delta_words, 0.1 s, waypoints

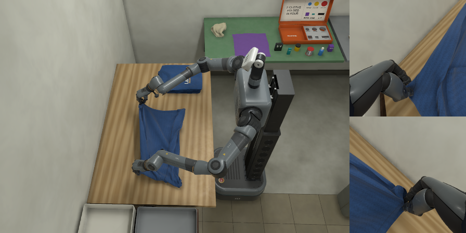R -311 1638 1300, -10 99 -1, -99 -10 -8, 0, tips 15 38 124, 24 53 125, 6 50 125, -13 48 121. L -292 1651 781, -9 100 2, 95 9 -30, 2, tips 16 -35 124, 24 -54 125, 6 -54 125, -13 -47 121. Base. Camera 1758, -4 81 58, 100 5 0

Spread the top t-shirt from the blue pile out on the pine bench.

R right 4 up 8 away 7 ccw 2 tipright 2 open 1t506532485i499482492m500490495r500500500 L right 2 up 10 cw 2 tipright 2 close 2t505468486i499518492m500511495r500500500 B500500499
